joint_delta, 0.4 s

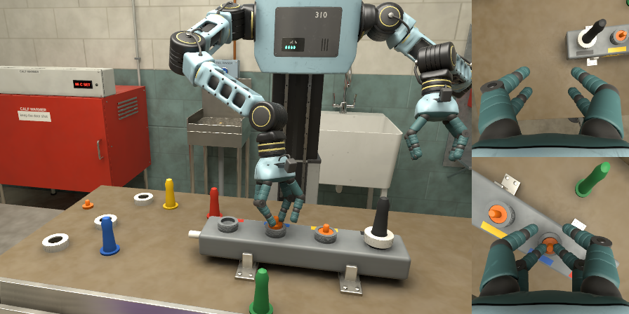R joints 72 25 -103 76 -116 51 -53, 566 -87 123, 31 13 -94, 42 -91 1, 35, tips 19 -26 131, 19 26 131, -19 11 133, -19 -13 133. L joints 17 53 -25 123 -137 85 -63, 481 260 251, 42 -4 -90, -22 -97 -6, 60, tips 19 38 131, 19 -38 131, -19 -38 131, -19 38 131. Torso joints 915. Base. Camera 1263 -133 493, -95 -7 -32, -7 100 0

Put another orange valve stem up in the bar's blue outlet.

R491493498486497491498501t500500500i500500500m500488495r500510497 L500500500500500500500499t500500500i500500500m500499500r500501500 B500500500
